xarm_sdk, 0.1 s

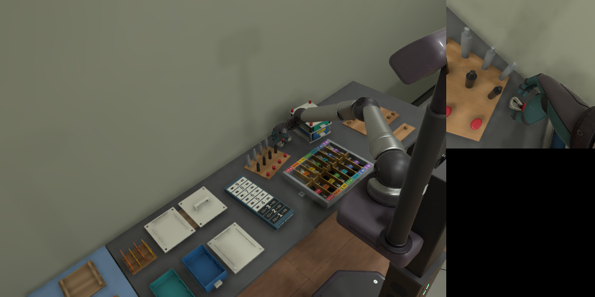R 737 -178 34, 0 0 -100, 99 15 0, 38, tips 15 20 125, 24 73 126, 6 74 125, -10 41 58, -22 40 53. Base. Camera -280 837 1298, 63 -40 -66, -62 -77 -12
arm.set_servo_cartesian([736.6, -177.9, 34.4, 179.8, 0.3, 98.5])
arm.set_gripper_position(340)
arm.move_thumb(15.2, 20.0, 124.7)
arm.move_index(23.9, 73.4, 125.7)
arm.move_middle(5.6, 73.6, 125.2)
arm.move_ring(-9.7, 40.5, 58.5)
arm.move_little(-21.7, 39.9, 53.5)
base.move(0.0, 0.0, 0.0)

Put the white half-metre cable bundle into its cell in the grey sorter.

arm.set_servo_cartesian([737.0, -184.8, 75.2, 179.9, 0.2, 98.5])
arm.set_gripper_position(338)
arm.move_thumb(14.7, 20.3, 124.7)
arm.move_index(23.9, 74.1, 125.7)
arm.move_middle(6.6, 73.0, 125.0)
arm.move_ring(-9.7, 40.3, 62.0)
arm.move_little(-20.8, 38.6, 57.2)
base.move(-0.2, 0.0, 0.0)
